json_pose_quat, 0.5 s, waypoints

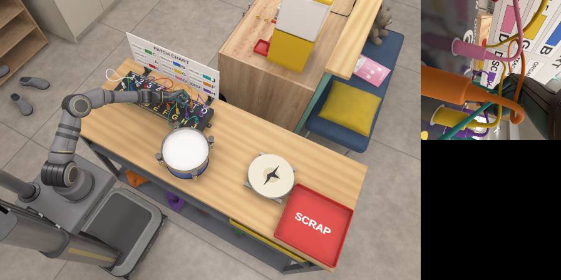R 649 -210 96, 3 -87 -49, 97 -10 23, 1, tips 7 29 104, 14 47 106, 5 38 53. Base. Camera 8 -680 1259, 39 22 -89, 48 -87 0
{"arm": {"position": [0.649, -0.210, 0.096], "rotation": [0.407, 0.677, 0.535, -0.300], "gripper": 0.001, "thumb": [0.007, 0.029, 0.104], "index": [0.014, 0.047, 0.106], "middle": [0.005, 0.038, 0.053]}, "base": [0.000, 0.000, 0.000]}

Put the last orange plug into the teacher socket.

{"arm": {"position": [0.649, -0.210, 0.104], "rotation": [0.406, 0.676, 0.536, -0.302], "gripper": 0.000, "thumb": [0.016, 0.057, 0.092], "index": [0.019, 0.019, 0.091]}}
